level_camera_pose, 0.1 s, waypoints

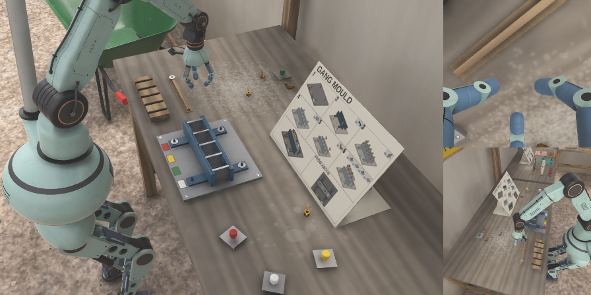R -89 1007 1367, 1 100 0, 70 -1 71, 46, tips 0 -31 146, 26 16 146, -27 15 146. Base. Camera 1076, 0 70 71, 100 0 0
R478752592501600500570499571046t500500500i500500500m500500500 B500500500

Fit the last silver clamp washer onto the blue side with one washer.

R472752597500600500577500564045
